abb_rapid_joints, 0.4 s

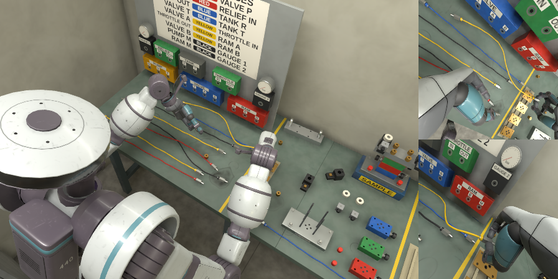R joints 35 17 -5 110 21 -72 2, 746 -224 889, 22 7 -97, 96 17 23, 1, tips 24 42 133, 27 72 136, 8 56 78. L joints 44 18 -15 112 55 -105 106, 631 36 968, -16 -90 -40, -39 -31 87, 15, tips 22 -33 153, 23 -83 155, 9 -54 93. Torso joints 499. Base. Camera -71 -464 2067, 50 32 -80, 56 -83 2
T_ROB_R: MoveAbsJ [35.2,16.9,-5.0,109.7,20.6,-71.7,2.3], vmax, fine, tool0;
T_ROB_R: g_MoveTo 1.1;
T_ROB_R: Set_thumb [24.2,42.2,133.0];
T_ROB_R: Set_index [27.4,71.8,136.0];
T_ROB_R: Set_middle [8.4,55.7,78.3];
T_ROB_L: MoveAbsJ [43.8,18.0,-14.8,112.4,55.3,-105.2,105.8], vmax, fine, tool0;
T_ROB_L: g_MoveTo 15.2;
T_ROB_L: Set_thumb [21.5,-32.9,153.1];
T_ROB_L: Set_index [22.9,-82.9,154.6];
T_ROB_L: Set_middle [8.6,-54.2,93.0];
Set_torso [499.1];
Set_base [0.0,0.0,0.0];

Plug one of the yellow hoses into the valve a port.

T_ROB_R: MoveAbsJ [28.7,16.4,-6.9,117.9,23.6,-64.7,-1.0], vmax, fine, tool0;
T_ROB_R: g_MoveTo 0.0;
T_ROB_R: Set_thumb [25.3,51.7,129.1];
T_ROB_R: Set_index [29.0,61.8,130.8];
T_ROB_R: Set_middle [8.4,55.7,78.2];
T_ROB_L: MoveAbsJ [43.8,18.0,-14.9,112.4,55.3,-105.2,105.9], vmax, fine, tool0;
T_ROB_L: g_MoveTo 15.7;
T_ROB_L: Set_thumb [21.8,-32.9,153.2];
T_ROB_L: Set_index [22.9,-83.3,154.6];
T_ROB_L: Set_middle [8.5,-54.2,92.2];
Set_base [-0.1,-0.1,0.0];
